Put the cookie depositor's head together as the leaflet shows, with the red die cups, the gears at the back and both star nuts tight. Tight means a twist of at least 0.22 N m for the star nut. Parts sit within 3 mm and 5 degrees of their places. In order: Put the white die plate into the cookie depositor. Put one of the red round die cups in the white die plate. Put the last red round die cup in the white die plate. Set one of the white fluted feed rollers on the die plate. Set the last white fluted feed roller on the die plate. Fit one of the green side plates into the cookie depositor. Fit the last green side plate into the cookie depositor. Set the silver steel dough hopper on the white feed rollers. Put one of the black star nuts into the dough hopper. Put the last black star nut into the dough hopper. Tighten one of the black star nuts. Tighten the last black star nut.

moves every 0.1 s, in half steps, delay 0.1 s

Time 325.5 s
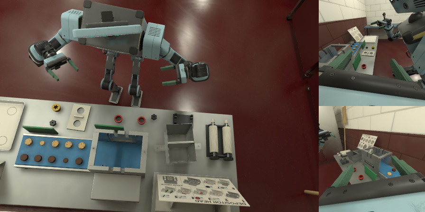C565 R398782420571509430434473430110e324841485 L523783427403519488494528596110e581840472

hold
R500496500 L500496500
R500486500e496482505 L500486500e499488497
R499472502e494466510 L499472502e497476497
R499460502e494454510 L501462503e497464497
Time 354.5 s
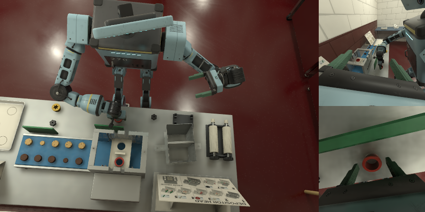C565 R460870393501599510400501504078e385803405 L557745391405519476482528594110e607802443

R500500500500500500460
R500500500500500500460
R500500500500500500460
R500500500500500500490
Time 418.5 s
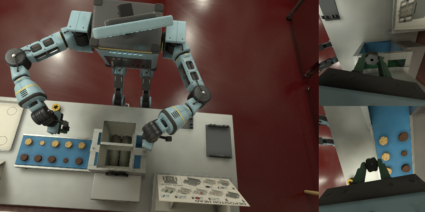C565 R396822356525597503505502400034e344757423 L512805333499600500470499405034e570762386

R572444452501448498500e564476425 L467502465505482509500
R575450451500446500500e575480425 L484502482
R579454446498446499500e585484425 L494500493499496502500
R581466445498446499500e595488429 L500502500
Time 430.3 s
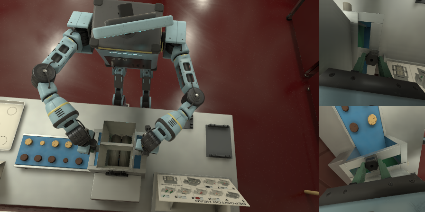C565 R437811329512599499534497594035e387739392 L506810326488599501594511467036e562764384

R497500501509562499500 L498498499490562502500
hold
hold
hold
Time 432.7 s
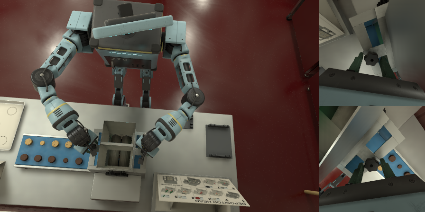C565 R437811330512599500461504408048e384749391 L506810326487599501408488538048e562764384

R500500500487396501500 L498500499514394497500
R500500500487394499500e500502500 L498500499514396497500
R500500500487394499500 L500500500514396497500
R500498500487394501500 L502500501514394497500
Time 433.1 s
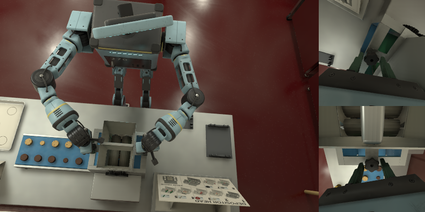C565 R437811329512599499538495408048e383750391 L506810326487599501409489460048e562764384

R500502500487396501500 L502500501514394497500
R500500500487396501500 L500500500514396497500
R500500500487394501500 L498500499514396497500
R500500500487402499500 L500500500512402496500
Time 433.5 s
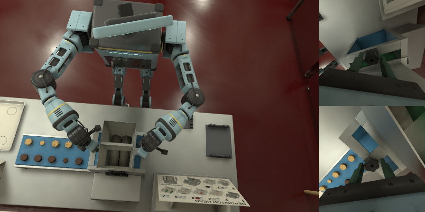C565 R437811330512599499592489463048e383753391 L506810326487599500465496407048e562765384

R500500500494438500500 L500500500508438497500
R500500500497478501500 L500500500503478499500
hold
hold
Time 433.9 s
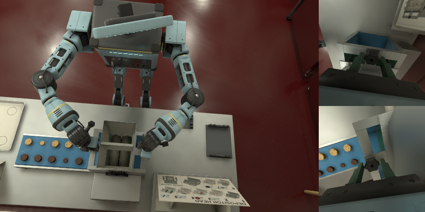C565 R437811330512599499599488490048e383753391 L506810326488599500492499400048e562765384

R500500500500504500484 L500500500500504500484
R500500500503514499500 L500502500497514501500
R500500500507550499500e500490500 L500502500493550501500
R500500500511586500500 L500500500488586502500
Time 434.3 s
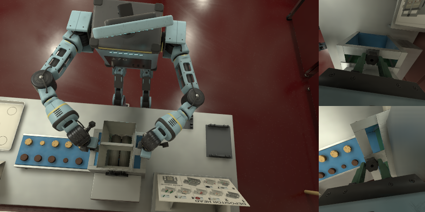C565 R437811330513599499597488481036e383753391 L506810326488599500482498402035e562765384

R500502500513602501500 L500500500488602504500
R500502500515606500500 L501500498486606503500
R500500500513606499500 L501500498485606505497
R500500500513606499500 L498498499485606505500
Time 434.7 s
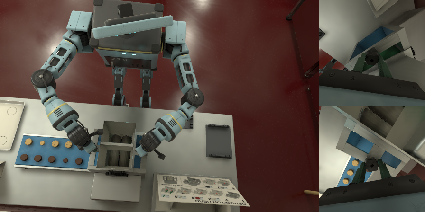C565 R437811330512599499548493413035e383751391 L506811326488599502414491450035e561765384

R500500500513606499500 L498498499485606505500
R500500500513606499500e502488501 L498498499484606506500
R500500500513604499500 L498498499484604506500
R500498500515604500500 L500498500485606505500
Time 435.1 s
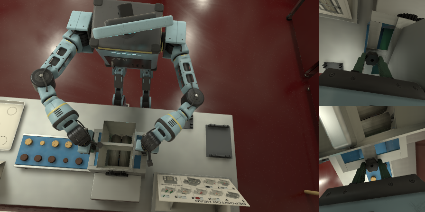C565 R437811330512599499472502404035e383749391 L506811326488599501404488527036e562764384

R500500500515606500500 L500498500485606505500
R500500500516606498500 L498498499485606505500
R500500500514606497500e505488498 L498498499485606505500
R500500500514606497500 L498498499486606503500
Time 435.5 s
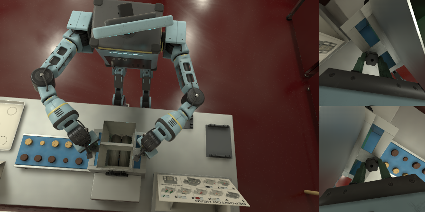C565 R437811330512599499417509445035e384748391 L506811326488599501445493583035e562764384

R500500500516606498500 L500498500486604503500
R500500500516606498500 L500500500486604503500
R500500500513606499500 L500500500486606503500
R500500500513606499500 L500500500486606503500
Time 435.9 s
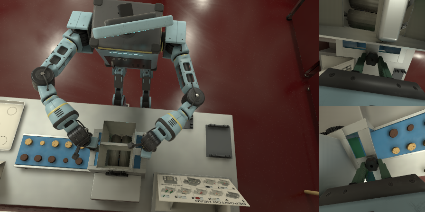C565 R437811330512599499406511531035e385745391 L506811326488599500530503595035e562764384

R500500500514604497500e504484502 L498500499486606503500
R500500500514604497500 L500500500486606503500
R500500500515606500500 L498500499486606503500
R500500500515606500500 L498500499485606505500
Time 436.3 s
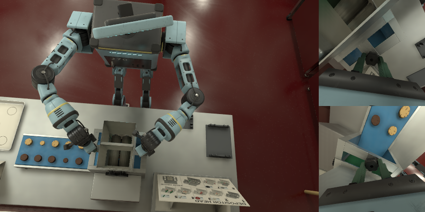C565 R437811330512599499456506590035e386743391 L506811326489599501589509545035e561763384

R500498500513606499500 L498500499484606506500
R500498500513606499500 L498500499485606505500
R500498500515606500500 L498500499485606505500
R499498502513598499500 L498500499487598505500
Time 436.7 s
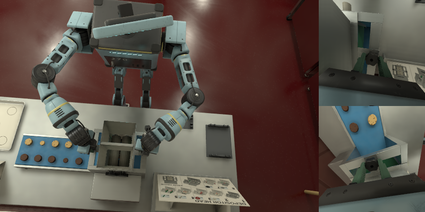C565 R437811330512599499524498597035e386741391 L506811326489599501597511477036e562763384

R499500502509560499500 L498500499492560503500
R499500502506522500500 L498500499497522503500
R499500502504504500500 L498500499497504501500
hold
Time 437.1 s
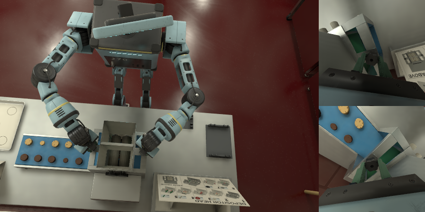C565 R437811329511599499558495581035e387739392 L506811326488599501581510442035e562763384

hold
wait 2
R499500502501496498513 L498500499500496500513
R499500502501486498500 L498500499502484501500
R498500499496450498500 L500500500507450499500
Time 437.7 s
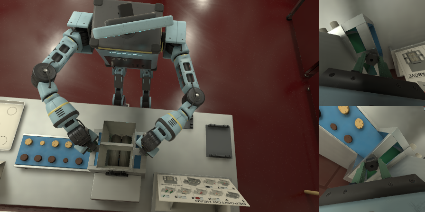C565 R437811330512599499557494582043e387739392 L506811326488599500582510443039e562763384

R501500498489414500500e498506499 L503502499512414498500
R500500500487398501500 L500502500512398496500
R500500500487394501500 L500500500514394497500
R500502500487394501500 L500500500514394497500
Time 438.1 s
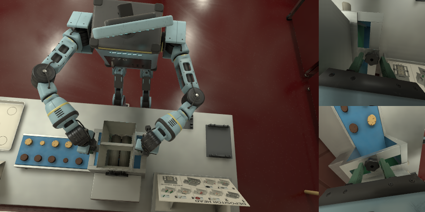C565 R437811330512599499506500600048e386740391 L506811326488599500599512495048e562764384

R500500500487396501500 L500500500514396497500
R500498500487396499500 L500500500512396496500
R500500500487394499500 L502500501512394496500
R500500500487394501500 L500500500513394499500
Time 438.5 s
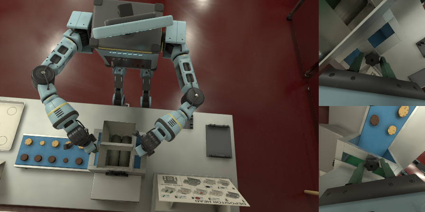C565 R437811330512599500426509567048e385745391 L506811326489599501566507575048e562764384

R500500500487394501500 L500500500513394499500
R500500500487396501500e497504501 L500500500514396497500
R500500500486396498500 L500500500514396497500e502496501
R500500500487394499500 L500500500514394497500
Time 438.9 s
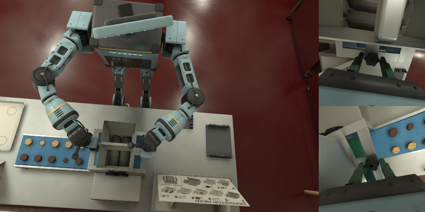C565 R437811330512599500401512494048e384747391 L506811326488599501493498600048e562764384

R500500500487394501500 L500498500512394496500
R501500498487394501500 L500500500512396496500
R500500500487396501500 L500500500514394497500
R500500500487396499500 L500500500514394497500
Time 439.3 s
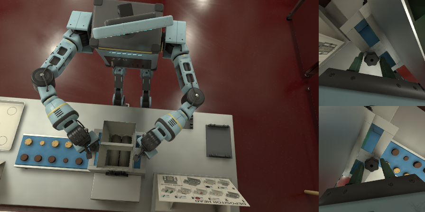C565 R437811330512599500436507424048e384749391 L506811326488599501424490564048e562764384

R500500500487394499500e497504501 L500500500514396497500
R500500500487394501500 L500500500512396496500
R500500500487394501500 L500500500512394496500
R500500500487394501500 L500500500513394499500
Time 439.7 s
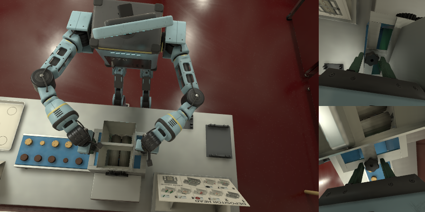C565 R437811330512599500500500400048e384750391 L506811326488599501401488500048e562765384

R500500500487396499500 L500500500513394499500
R500500500487396499500 L500500500514394497500
R500500500487394501500e500502500 L500500500514396497500
R500500500487394501500 L500500500514396497500
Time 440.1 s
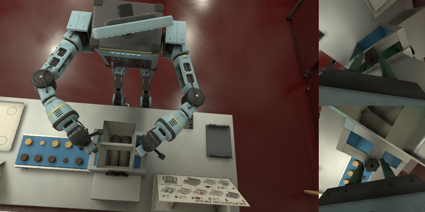C565 R437811330512599500571491430048e383752391 L506811326488599500432492428048e562765384

R500500500487402499500 L500500500512402496500
R500502500492440499500 L500500500507438499500
R500500500497478501500
hold
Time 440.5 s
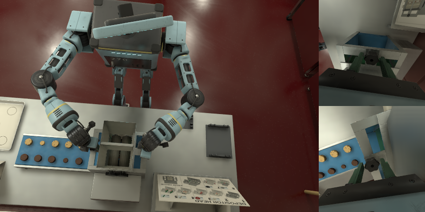C565 R437811330513599499599487490048e383753391 L506811326488599500491499400048e562766384

L500502500502500501500
hold
hold
R500500500500504500484 L500500500498504499484
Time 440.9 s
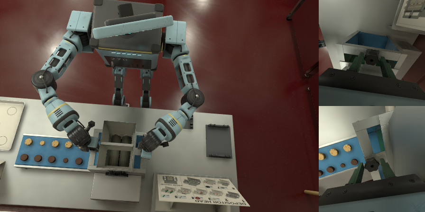C565 R437811330512599500599488491048e383753391 L506811326487599501491499400048e562766384

R500500500501514498500 L500500500498514499500
R500500500507550499500 L500500500493550501500
R500500500511586500500 L500500500488586502500
R498500499513602501500e502488501 L500500500486602503500
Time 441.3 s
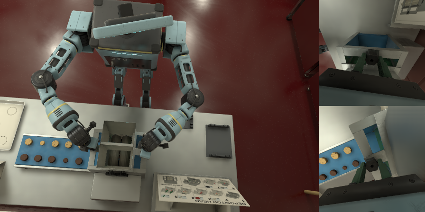C565 R437811330512599500596488473036e383753391 L506811326488599501474497403035e562766384

R498500499513606499500 L500500500486604503500
R498500499513606499500 L500498500485606505500
R498500499513606499500 L498498499485606505500
R498500499515606500500 L498498499485606505500
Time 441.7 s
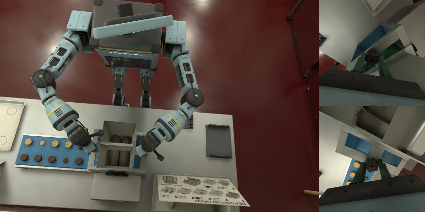C565 R437812330512599499549493413035e383751391 L506811326488599502414491450035e561765384

R500500500515606500500 L498498499484606506500
R500500500513606501500e502486501 L500498500484606506500
R500500500513606499500 L500498500485604505500
R500498500515604500500 L498498499485604505500
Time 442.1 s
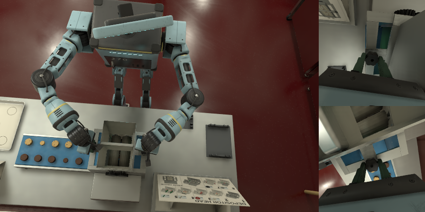C565 R437812330512599499463503407035e383749391 L506811326488599501408489537036e562765384

R500498500515606500500 L498498499485606505500
R500498500516606498500 L498498499485606505500
R500498500514606497500e504486500 L500498500486606503500
R500498500514606497500 L500498500486606503500
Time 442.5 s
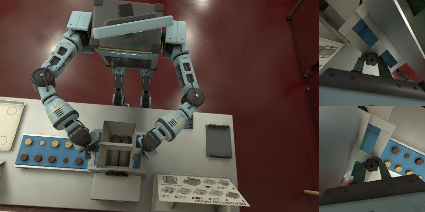C565 R437812330512599499408510462036e384747391 L506811326488599501461495592035e562765384

R500498500514606497500 L500498500486606503497
R500498500515604500500 L500500500486604503500
R500498500515604500500 L500500500486604503500
R500498500514606497500 L500500500486606503500
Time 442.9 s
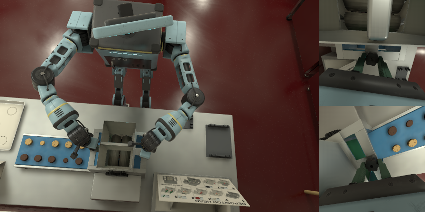C565 R437812330512599499409511540035e385745391 L506811326488599501539504592035e562764384

R500498500513606499500 L498500499486606503500
R500498500513606499500e506482500 L498500499486606503500
R500498500513606499500 L498500499485606505500
R500498500513606499500 L498500499484606506500
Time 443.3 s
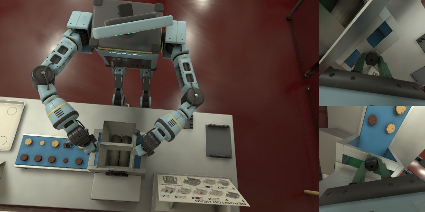C565 R437812330512599499465505594035e386742391 L506811326489599502593509536035e561764384

R500498500515604500500 L498500499484604506500
R500500500515604500500 L498500499485604505500
R500500500513598499500 L498500499486598503500
R499500502509562499500 L498500499490562502500
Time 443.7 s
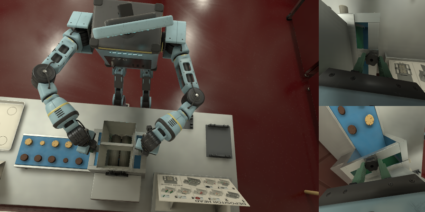C565 R437812329512599499533497594035e387740391 L506811326488599501594511468036e562764384

R499500502504522500500 L498498499497522503500
L498498499499504502500
R500500500503500499500
hold
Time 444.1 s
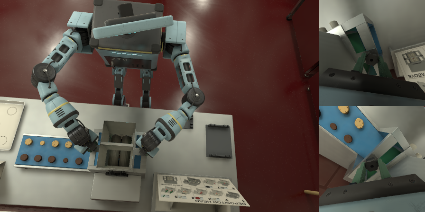C565 R437812329512599498557495582035e387739392 L506811326489599500582510443035e562764384

hold
R499500502501496498513 L498500499501496503513
R499500502501486498500 L498500499502486501500
R500500500496452500500 L500502500507450499500
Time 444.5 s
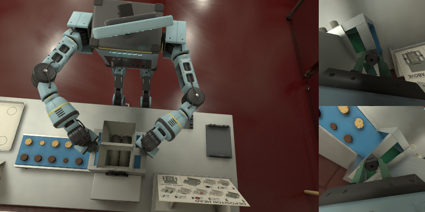C565 R437812330512599499557494582045e387739392 L506811326488599500582510444044e562764384

R500500500489414500500 L502502501512414498500
R500500500487398499500 L502500501513398499500
R500502500487396501500e496510500 L500500500514396497500
R500500500487394501500 L500500500514394497500
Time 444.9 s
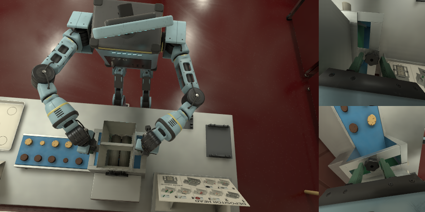C565 R437812330513599500506500600048e386742391 L506811326488599500599512495048e562764384

R500500500487394501500 L500500500512394496500
R500500500487394501500 L502500501512394496500
R500500500487396501500 L500498500514396497500e500494500
R498500499487396499500 L500500500513396499500
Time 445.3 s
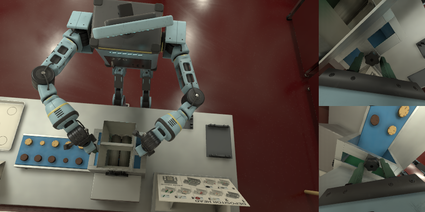C565 R437812330512599500426509567048e385745391 L506811326488599500565507575048e562764384

R500500500487394499500 L500500500513394499500
R500500500487394501500e500502500 L500500500514394497500
R500500500487394501500 L500498500514394497500
R500500500485394500500 L500500500514396497500
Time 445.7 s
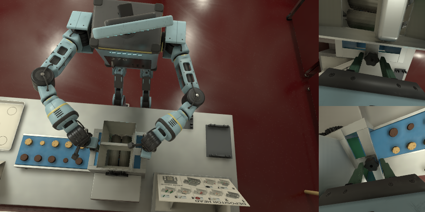C565 R437812330512599500401512493048e385747391 L506811326488599501492498600048e562764384

R500500500487396499500 L500502500514396497500
R500500500487396499500 L498500499512394496500
R500500500487394501500 L500500500512394496500
R500500500487394501500 L500500500514394497500
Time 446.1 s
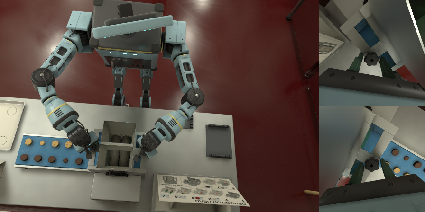C565 R437812330512599500436508424048e384749391 L506811326488599500423491563048e562765384

R503500499487396499500 L500500500514396497500
R501500498487396501500 L500500500514396497500
R498500499487394501500e497502503 L500500500513394499500
R500500500487394499500 L500500500514394497500
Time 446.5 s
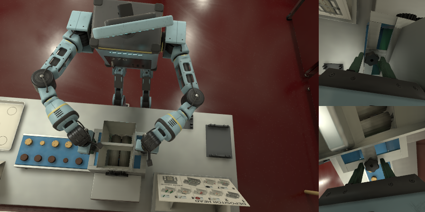C565 R437812330512599500509498400048e384751391 L506811326488599501401488489048e562765384

R500500500487394499500 L502500501514394497500
R500500500487394501500 L500500500512396496500
R500500500487396501500 L500500500512396496500
R500500500487396501500 L500500500514394497500
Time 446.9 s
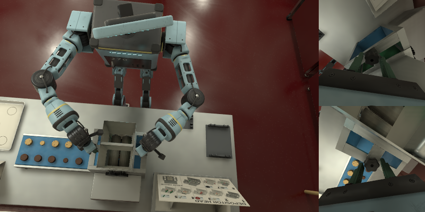C565 R437812330512599500578490438048e383753391 L506811326488599500439493421048e562766384

R500500500487402499500e497500501 L500500500513402499500
R500500500492438499500 L500500500509438499500
R500500500497478501500 L500500500503478499500
hold
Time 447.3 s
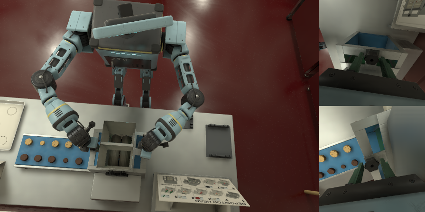C565 R437812330512599499599487490048e383753391 L506811326488599500492499400048e562766384

hold
R500500500500504500460 L500500500500504500460
R500500500503514499460 L500500500498514499460
R498500499507550499460 L500500500493550501460
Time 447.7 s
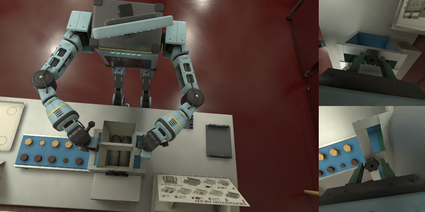C565 R437812330512599499599488490042e383753391 L506811326488599500491499400044e562766384

R500500500511586500490 L500500500490586502490
R500500500512600498490 L500500500486602503490
R500500500513604499490 L498500499482604506490
R500500500513606499500 L498500499482604506500
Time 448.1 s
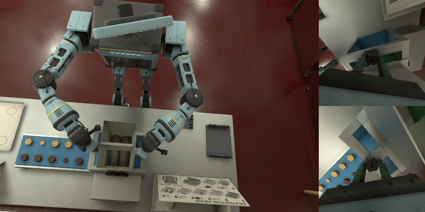C565 R437812330512599499579490440035e383752391 L506811326489599503441496419034e561766383

R500500500513604499500e503490499 L498498499482606508500
R500500500515604500500 L498498499481606509500
R500500500516604498500 L498498499482606512500
R500498500516604498500 L498498499485606511500
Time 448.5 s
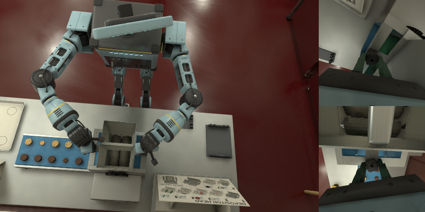C565 R437812330512599498513497401034e383751391 L506811326491600503401491485035e560765383

R500498500516604498500 L498498499485604509500
R500498500518606499500e509488499 L498498499485604509500
R500498500519606497500 L498498499485604509500
R500498500519604495500 L498498499486606507500
